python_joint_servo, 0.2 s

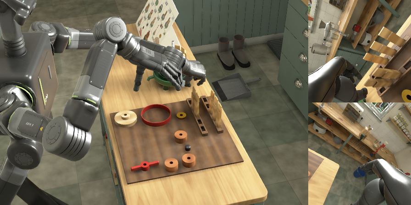R joints 111 45 -64 102 -102 104 -134, 457 -205 514, 7 -5 -100, 99 9 7, 96, tips 15 -12 123, 21 106 124, 4 106 125, -13 107 122, -28 104 102. L joints 63 36 -63 86 25 -91 43, 582 293 154, -9 40 -91, -98 -20 0, 13, tips 15 -27 124, 15 -67 126, 6 -44 74, -10 -40 66, -22 -39 60. Torso joints 384. Base. Camera 524 -1361 1357, -5 79 -62, 100 4 -4
right.servo_j([1.936, 0.777, -1.108, 1.773, -1.772, 1.810, -2.334])
right.gripper.move(0.096)
right.move_thumb(0.015, -0.012, 0.123)
right.move_index(0.021, 0.106, 0.124)
right.move_middle(0.004, 0.106, 0.125)
right.move_ring(-0.013, 0.107, 0.122)
right.move_little(-0.028, 0.104, 0.102)
left.servo_j([1.095, 0.625, -1.100, 1.496, 0.429, -1.589, 0.754])
left.gripper.move(0.013)
left.move_thumb(0.015, -0.027, 0.124)
left.move_index(0.015, -0.067, 0.126)
left.move_middle(0.006, -0.044, 0.074)
left.move_ring(-0.010, -0.040, 0.066)
left.move_little(-0.022, -0.039, 0.060)
torso.move(0.384)
base.move(0.000, 0.000, 0.000)

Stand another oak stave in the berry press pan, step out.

left.servo_j([1.095, 0.626, -1.099, 1.493, 0.429, -1.585, 0.752])
left.move_thumb(0.016, -0.027, 0.124)
left.move_index(0.015, -0.066, 0.126)
left.move_ring(-0.010, -0.040, 0.065)
left.move_little(-0.021, -0.039, 0.060)
